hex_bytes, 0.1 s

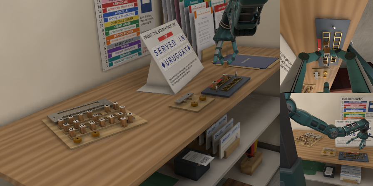R 354 417 1499, -2 98 -19, 45 -16 -88, 80, tips 0 -14 152, 16 9 151, -98 57 135. Base. Camera 519, -3 34 94, 100 8 0

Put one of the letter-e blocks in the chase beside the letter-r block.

8207F683C7F28068278F0800800800800800800800800800800800800
